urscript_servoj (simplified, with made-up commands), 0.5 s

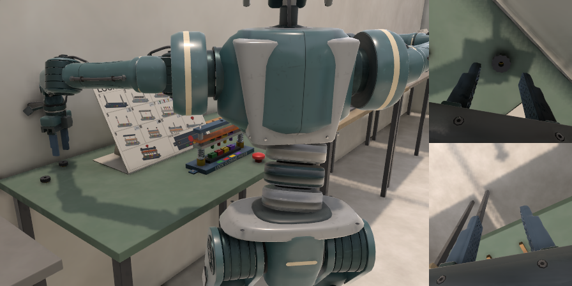R joints 105 65 -104 111 -84 88 -165, 420 -301 181, 0 0 -100, -50 86 0, 50. L joints 82 69 -100 51 -81 76 -125, 444 626 60, 0 0 -100, 96 -26 0, 50. Torso joints 386. Base. Camera -816 237 502, 94 -9 -33, -10 -100 0
right: servoj([1.8398, 1.1305, -1.8066, 1.9403, -1.4613, 1.5371, -2.8760])
right: rq_move(138)
left: servoj([1.4394, 1.2091, -1.7425, 0.8861, -1.4148, 1.3198, -2.1766])
left: rq_move(138)
set_torso([0.386])
set_base([0.000, 0.000, 0.0000])

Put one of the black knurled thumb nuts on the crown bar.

right: servoj([1.8396, 1.1296, -1.8066, 1.9395, -1.4611, 1.5373, -2.8759])
left: servoj([1.4023, 1.1972, -1.7416, 0.8717, -1.4022, 1.2823, -2.1795])
